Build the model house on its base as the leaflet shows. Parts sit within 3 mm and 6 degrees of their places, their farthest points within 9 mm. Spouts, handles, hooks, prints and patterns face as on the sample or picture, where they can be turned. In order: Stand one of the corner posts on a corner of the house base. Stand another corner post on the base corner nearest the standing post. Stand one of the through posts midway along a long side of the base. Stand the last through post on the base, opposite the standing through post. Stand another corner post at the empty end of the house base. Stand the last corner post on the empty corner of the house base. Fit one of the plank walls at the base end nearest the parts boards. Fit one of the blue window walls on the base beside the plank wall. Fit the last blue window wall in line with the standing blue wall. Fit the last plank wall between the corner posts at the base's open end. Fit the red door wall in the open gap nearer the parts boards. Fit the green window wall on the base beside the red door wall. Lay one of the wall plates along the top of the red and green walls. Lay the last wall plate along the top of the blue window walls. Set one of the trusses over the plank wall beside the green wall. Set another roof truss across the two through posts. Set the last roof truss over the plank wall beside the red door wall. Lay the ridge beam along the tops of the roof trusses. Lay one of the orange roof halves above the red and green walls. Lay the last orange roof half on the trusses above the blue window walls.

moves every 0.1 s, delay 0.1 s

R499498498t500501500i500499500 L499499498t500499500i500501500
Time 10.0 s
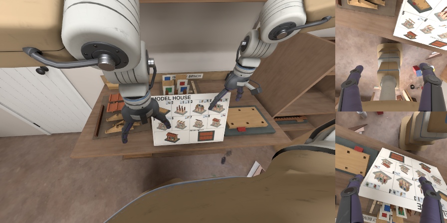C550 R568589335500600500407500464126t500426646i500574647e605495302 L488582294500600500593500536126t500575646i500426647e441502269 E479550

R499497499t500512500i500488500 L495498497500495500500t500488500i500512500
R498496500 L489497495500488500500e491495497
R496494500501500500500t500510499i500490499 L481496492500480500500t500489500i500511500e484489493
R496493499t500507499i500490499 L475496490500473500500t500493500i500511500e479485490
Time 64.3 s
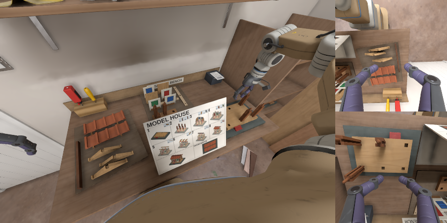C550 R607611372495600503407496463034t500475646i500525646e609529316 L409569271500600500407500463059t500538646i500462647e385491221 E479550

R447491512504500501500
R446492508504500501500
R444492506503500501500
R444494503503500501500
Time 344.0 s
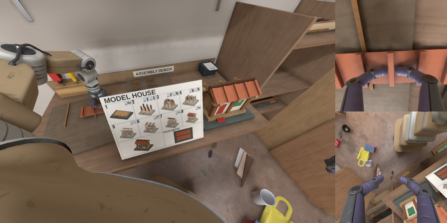C549 R600566261500600499410500543034t500475646i500525647e626494213 L403634368493600497592508538014t500516630i500485630e403539322 E525550

L501499499t500497500i500504500
Lt500501500i500501500
Lt500498498i500505497
Lt500496497i500508495
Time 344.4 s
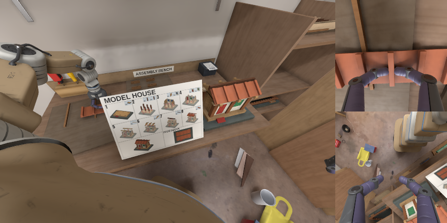C549 R600566261500600499410500543034t500475646i500525647e626494213 L403634368493600497592508538009t500514630i500488630e403539322 E525550

Lt500495497i500509495
Lt500494498i500509496
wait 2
L500494498
L500490498
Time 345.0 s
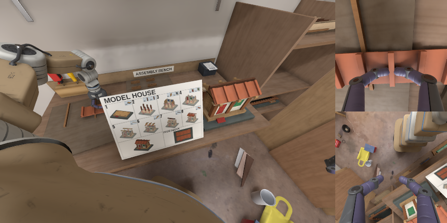C549 R600566261500600499410500543034t500475646i500525647e626494213 L403634368493600497592508538007t500513629i500490630e403539322 E525550

L500487499
L500484498
L501481498
L501482498
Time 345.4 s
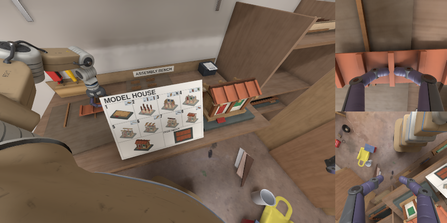C549 R600566261500600499410500543034t500475646i500525647e626494213 L403629368493600497592508538007t500513630i500490630e402536321 E525550

L501488499
hold
hold
hold
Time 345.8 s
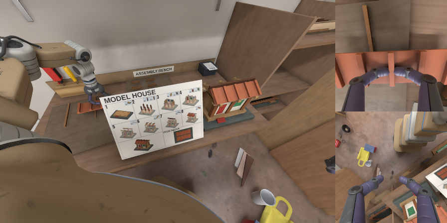C549 R600566261500600499410500543034t500475646i500525647e626494213 L403625368493600497592508538007t500513630i500490630e402534321 E525550

L512493493499500500500
L525489487498500499500
L538484482497500498500
L546482480495501498500e509488505
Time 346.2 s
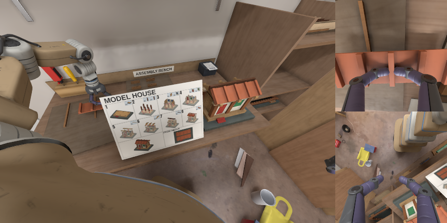C549 R600566261500600499410500543034t500475646i500525647e626494213 L408623366493600495592508538007t500513630i500490630e401533321 E525550

L551482481494502497500e519487510
L555484483494501497500e524485512
L556486486494501496500e530488514
L556488489494501496500e535486514
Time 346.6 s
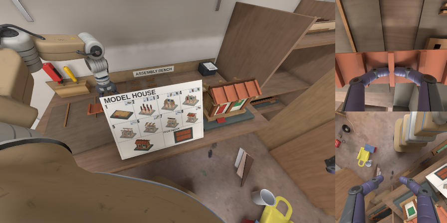C549 R600566261500600499410500543034t500475646i500525647e626494213 L429617358497599489593507536007t500513630i500490630e406528323 E525550

L554490492494501497500
L552491493494501497500
L542493494495501497500
L529495496e525498506
